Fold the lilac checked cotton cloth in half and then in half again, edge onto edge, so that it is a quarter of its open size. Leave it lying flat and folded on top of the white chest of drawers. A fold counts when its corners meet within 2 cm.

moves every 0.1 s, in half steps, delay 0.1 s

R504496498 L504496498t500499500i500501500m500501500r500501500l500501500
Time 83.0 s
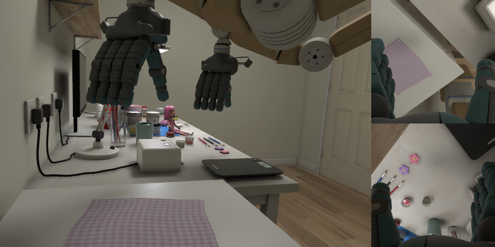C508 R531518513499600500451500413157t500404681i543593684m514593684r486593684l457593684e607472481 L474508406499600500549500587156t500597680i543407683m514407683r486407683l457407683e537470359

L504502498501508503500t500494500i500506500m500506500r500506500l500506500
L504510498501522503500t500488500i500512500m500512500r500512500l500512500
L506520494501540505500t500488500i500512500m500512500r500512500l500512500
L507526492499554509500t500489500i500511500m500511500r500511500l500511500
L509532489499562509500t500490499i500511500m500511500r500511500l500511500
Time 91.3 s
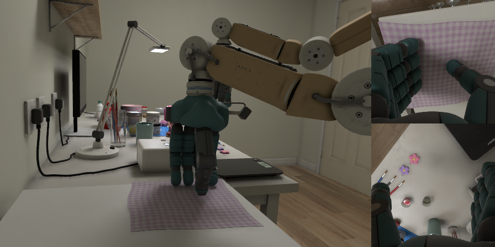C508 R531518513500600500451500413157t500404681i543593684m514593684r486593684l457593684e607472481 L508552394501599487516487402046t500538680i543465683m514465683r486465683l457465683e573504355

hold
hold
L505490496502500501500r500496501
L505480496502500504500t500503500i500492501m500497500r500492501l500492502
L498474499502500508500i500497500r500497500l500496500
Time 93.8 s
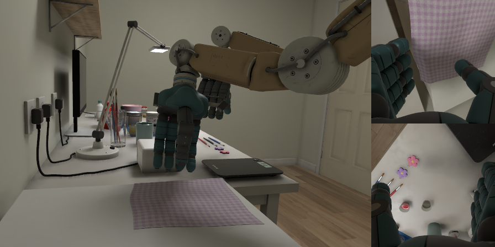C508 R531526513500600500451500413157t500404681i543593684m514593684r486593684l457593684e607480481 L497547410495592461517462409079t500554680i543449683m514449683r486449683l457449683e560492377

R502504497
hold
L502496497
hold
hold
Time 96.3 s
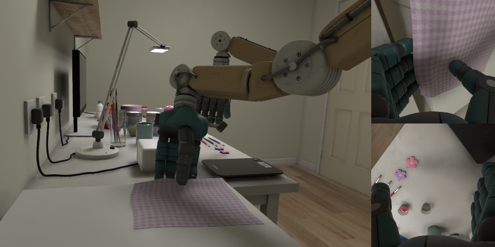C508 R531529513500600500451500413157t500404681i543593684m514593684r486593684l457593684e607484482 L498557408496586449517451415057t500543680i543460684m514460684r486460684l457460684e559491382

L502492501t500495500i500505500m500505500r500505500l500505500
L502492501t500495500i500505500m500505500r500505500l500505500
L503492499i500505500m500505500r500505500l500505500
L503492499t500493500i500505500m500505500r500505500l500505500
L502492501t500495500i500505500m500505500r500505500l500505500
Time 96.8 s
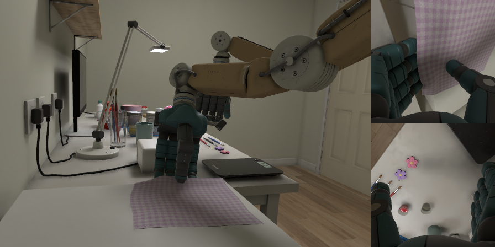C508 R531529513500600500451500413157t500404681i543593684m514593684r486593684l457593684e607484482 L497556410496586449517451415043t500537680i543468683m514468683r486468683l457468683e558489383

L502492501t500493500i500505500m500505500r500505500l500505500
L504492500t500496500i500505500m500505500r500505500l500505500
L504494500t500494500i500505500m500505500r500505500l500505500
L503494499i500505500m500505500r500505500l500505500
L503492499t500493500i500505500m500505500r500505500l500505500
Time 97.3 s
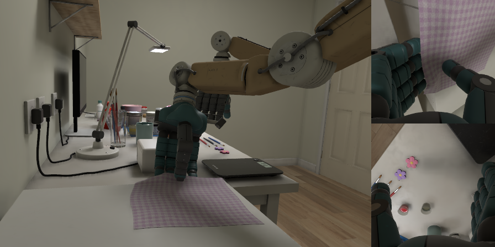C508 R531529513500600500451500413157t500404681i543593684m514593684r486593684l457593684e607484482 L497555412496586449517451415029t500530680i543475683m514475683r486475683l457475683e557487384

L503492499t500496500i500505500m500505500r500505500l500505500
L504492500t500494500i500505500m500505500r500505500l500505500
L504492500i500505500m500505500r500505500l500505500
L503492499t500496500i500505500m500505500r500505500l500505500
L504494498t500496500i500504500m500504500r500504500l500504500
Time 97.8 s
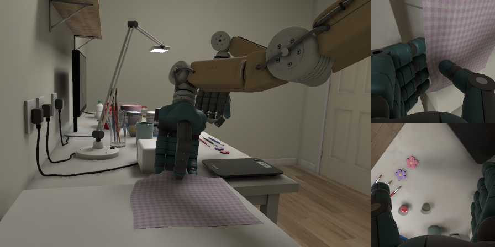C508 R531529513500600500451500413157t500404681i543593684m514593684r486593684l457593684e607484482 L497554413496586449518451415015t500523680i543482683m514482683r486482683l457482683e556485386

L503494495t500496500
Lt500496500
Lt500497499i500502500m500502500r500502500l500502500
Lt500489496i500505498m500505498r500505498l500505498
Lt500497500i500504500m500504500r500504500l500504500
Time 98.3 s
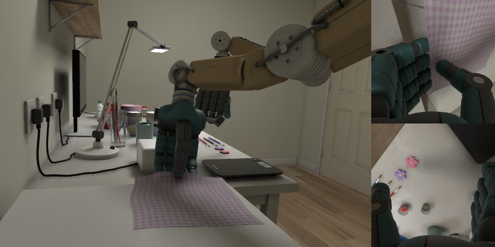C508 R531529513500600500451500413157t500404681i543593684m514593684r486593684l457593684e607484482 L497554414496586449517451415007t500519680i543486683m514486683r486486683l457486683e556484386

Lt500498501i500504500m500504500r500504500l500504500
Lt500499502i500503501m500503501r500503501l500503501
Li500504501m500504501r500504501l500504501
Lt500497500i500504500m500504500r500504500l500504500
Lt500496500i500505500m500505500r500505500l500505500
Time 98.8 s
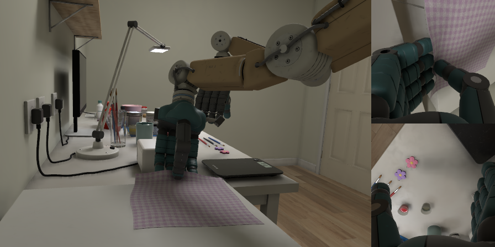C508 R531529513500600500451500413157t500404681i543593684m514593684r486593684l457593684e607484482 L497554414496586449517451415000t500514680i543492684m514492684r486492684l457492684e556484386

Lt500495500
Lt500495498i500503499m500503499r500503499l500503499
Lt500493497i500504498m500504498r500504498l500504498
Lt500493497
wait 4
L506494490
hold
hold
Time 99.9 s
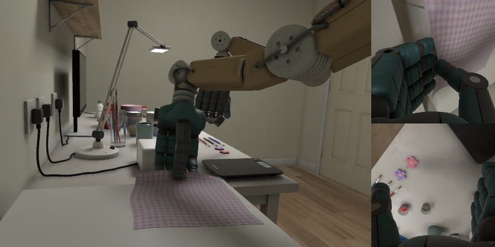C508 R531529513500600500451500413157t500404681i543593684m514593684r486593684l457593684e607484481 L497554413496586449518451415000t500514681i543494684m514494684r486494684l457494684e556484386

L505488491507502504500
L506478490515504506500
L506474485521504508500
L506472478525504509500t500492497
L507476472525504509500i500505498m500505498r500505498l500504498
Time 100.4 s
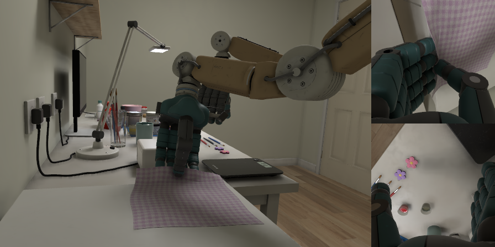C508 R531529513500600500451500413157t500404681i543593684m514593684r486593684l457593684e607484481 L497551412492591459518460410000t500514681i543494684m514494684r486494684l457494684e561495380

L507480467524504507500t500491496l500505498
L506486473516504505500t500490496
L504492486506502501500
Lt500489496i500505498m500505498r500505498l500505498
Lt500488495i500506498m500506498r500506498l500506498
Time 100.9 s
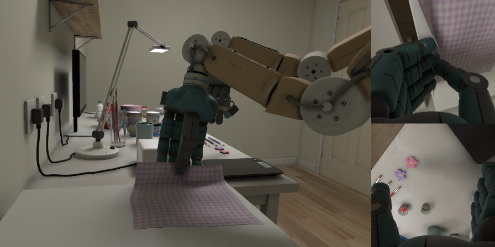C508 R531529513500600500451500413157t500404681i543593684m514593684r486593684l457593684e607484482 L498547406485596476516478404000t500514681i543494684m514494684r486494684l457494684e568507370

hold
Lt500487494
Lt500486494i500506497m500506497r500506497l500506497
L500498500
L500498500
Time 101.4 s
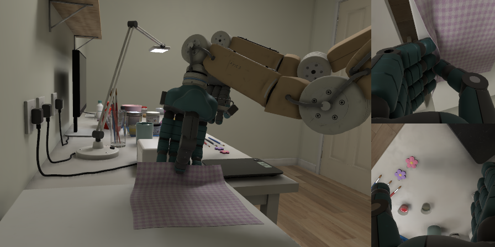C508 R531529513500600500451500413157t500404681i543593684m514593684r486593684l457593684e607484482 L498547406485596475517477404000t500514681i543495684m514495684r486495684l457495684e568507370

hold
hold
hold
R502494497
R504488498e491480499 Le493488500
R504480498e491472499 L501498498e496480500
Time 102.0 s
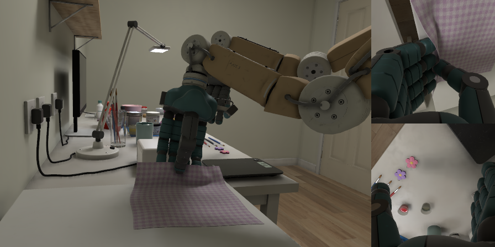C508 R531529513500600500451500413157t500404681i543593684m514593684r486593684l457593684e607484482 L498547407485596475517477404000t500514681i543495684m514495684r486495684l457495684e568506370

R502474497e491464499 Le496474500
R502470497e491458499 L504500498e497470498
R502464497e491452499 Le498464499
R502458497e491448499 Le498460499
R502458497e491446499 Le497458498
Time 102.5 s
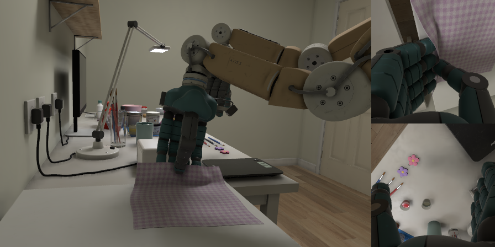C508 R531521513499600500451500413157t500404681i543593684m514593684r486593684l457593684e607477481 L498547407485596475517477404000t500514681i543495684m514495684r486495684l457495684e569501369

R502458497e491446499 Le497458498
R502458497e491448499 Lt500485493i500507497m500507497r500507497l500507497e496456500
R502460497e491450499 Lt500486494i500506497m500506497r500506497l500506497e493458500
R504464498e491454499 Le493462500
R504470498e491460499 L502494497e492466502
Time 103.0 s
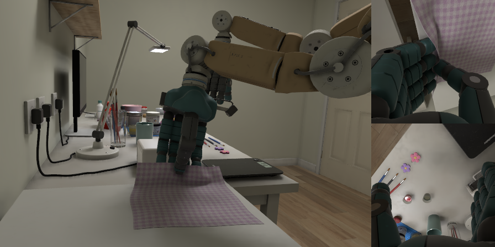C508 R531511513499600500451500413157t500404681i543593684m514593684r486593684l457593684e607466481 L498547407485596475517477404000t500514681i543495684m514495684r486495684l457495684e570491369

R502476497e491466499 Le490472501
R502482497e489472498
hold
hold
hold
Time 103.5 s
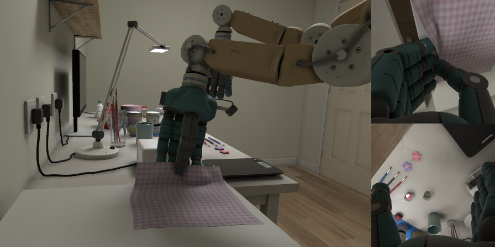C508 R531507513500600500451500413157t500404681i543593684m514593684r486593684l457593684e607461481 L498547407485596475517477404000t500514681i543495684m514495684r486495684l457495684e571486368

hold
hold
L507486481499498495500
L510478459496496491500
L510478434498496487500t500485493i500507497m500507497r500507497l500507497
L512484415501496487500t500483492i500508497m500508497r500508497l500508497
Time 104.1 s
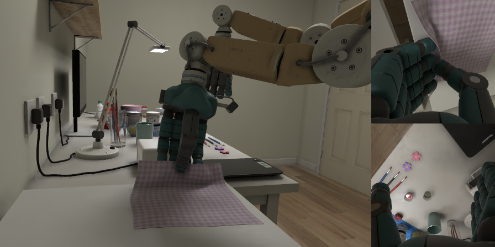C508 R531507513500600500451500413157t500404681i543593684m514593684r486593684l457593684e607461481 L499545403489596473517476405000t500514681i543495684m514495684r486495684l457495684e570487366

L515492405504496486500t500480490i500509496m500509496r500509496l500509496
L517500402504496489500t500478490i500510496m500510496r500510496l500510496
L516510403508498491500t500476488i500511495m500511495r500511495l500511495
L517516410507500492500t500473486i500512495m500512495r500512495l500512495
L514522423506500494500
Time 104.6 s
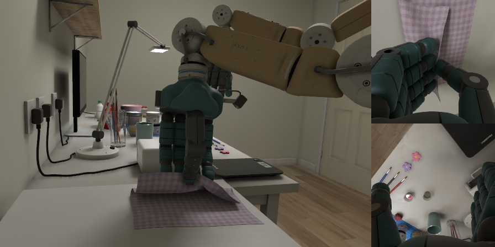C508 R531507513500600500451500413157t500404681i543593684m514593684r486593684l457593684e607461481 L503544379500597478517478404000t500513680i543495684m514495684r486495684l457495684e571494346

L511524437506500497500t500475487i500511495m500511495r500511495l500510495
L508524454505500499500t500480490i500508496m500508496r500508496l500508496
L507520472503498499500t500485493i500506497m500506497r500506497l500506497
L505512487503498499500t500487495i500505498m500505498r500505498l500505498
hold
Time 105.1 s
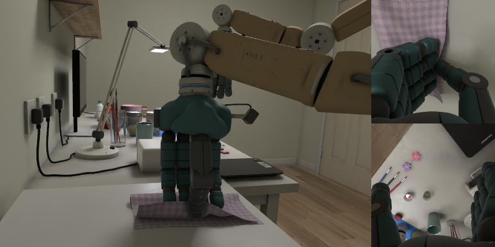C508 R531507513500600500451500413157t500404681i543593684m514593684r486593684l457593684e607461481 L506550364503598483516482403000t500513680i543496684m514496684r486496684l457496684e574498331

hold
hold
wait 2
L503496502
hold
hold
